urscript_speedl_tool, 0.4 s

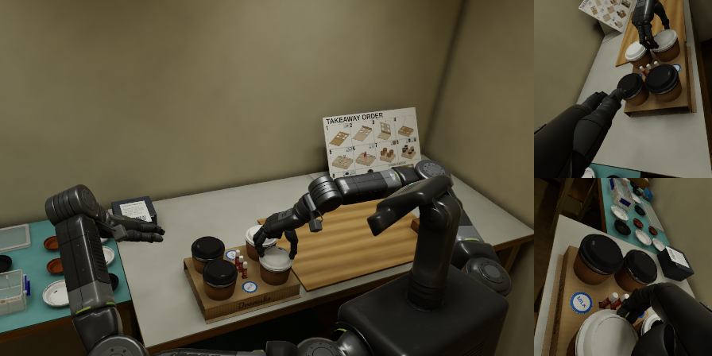R 81 810 966, -2 100 1, -99 -2 11, 64, tips 15 3 124, 24 81 125, 6 83 125, -10 40 62, -21 40 56. L -258 713 797, 0 100 0, -53 0 -85, 30, tips 56 -104 75, 26 -143 96, 4 -153 102, -18 -145 97, -40 -123 85. Base. Camera 933, 4 51 86, 100 -7 0

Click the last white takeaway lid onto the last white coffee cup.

speedl(in_tool([-0.001, 0.000, -0.031, 0.00, 0.00, 0.00]), a=5) # right
rq_move(92) # right
set_thumb([-0.002, -0.007, -0.002]) # right
set_index([0.000, 0.000, 0.000]) # right
set_middle([0.000, 0.000, 0.000]) # right
set_ring([0.000, 0.000, 0.000]) # right
set_little([0.000, 0.000, 0.000]) # right
speedl(in_tool([-0.001, 0.000, 0.001, 0.00, 0.00, 0.00]), a=5) # left
rq_move(177) # left
set_thumb([0.000, 0.000, 0.000]) # left
set_index([0.000, 0.000, 0.000]) # left
set_middle([0.000, 0.000, 0.000]) # left
set_ring([0.000, 0.000, 0.000]) # left
set_little([0.000, 0.000, 0.000]) # left
set_base([0.000, 0.000, 0.000])
